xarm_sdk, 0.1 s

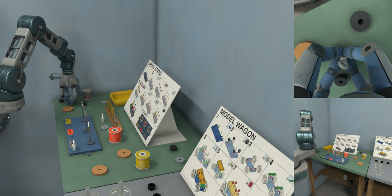R 420 393 825, 0 0 -100, 82 57 0, 9, tips 0 -13 157, 14 0 157, 0 15 157, -14 0 157. Base. Camera 698 -1315 1544, 8 92 -39, 100 -9 0
arm.set_servo_cartesian([420.2, 392.7, 824.7, -180.0, 0.2, 124.9])
arm.set_gripper_position(48)
arm.move_thumb(0.0, -12.8, 157.1)
arm.move_index(14.0, 0.0, 156.9)
arm.move_middle(0.0, 15.2, 157.1)
arm.move_ring(-14.0, 0.0, 157.0)
base.move(0.0, 0.0, 0.0)

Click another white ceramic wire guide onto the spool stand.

arm.set_servo_cartesian([420.6, 384.3, 847.5, -180.0, 0.2, 126.4])
arm.set_gripper_position(0)
arm.move_thumb(0.0, -3.8, 152.1)
arm.move_index(0.0, 0.0, 148.9)
arm.move_middle(0.0, -0.4, 148.5)
arm.move_ring(-1.0, 0.0, 149.0)
